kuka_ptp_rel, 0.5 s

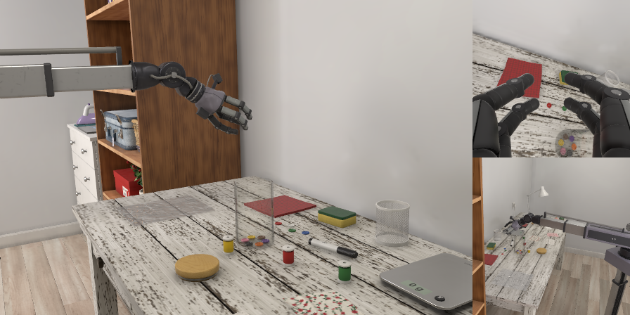R joints 53 136 174 1 -37 64, 647 -785 293, 49 -64 -60, -56 -75 34, 37, tips 18 -29 146, 18 24 146, -18 24 146, -18 -24 146. Torso joints 889. Camera -626 -1162 458, 94 29 -20, 29 -96 -4

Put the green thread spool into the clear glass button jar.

PTP_REL {A1 8.54, A2 21.4, A3 19.8, A4 -0.52, A5 7.19, A6 22.02}
GRIP(40.2)
SET_thumb({thumb_x 0.0, thumb_y -1.2, thumb_z 0.7})
SET_index({index_x 0.0, index_y 2.9, index_z 0.9})
SET_middle({middle_x 0.0, middle_y 2.9, middle_z 0.9})
SET_ring({ring_x 0.0, ring_y -2.9, ring_z 0.9})
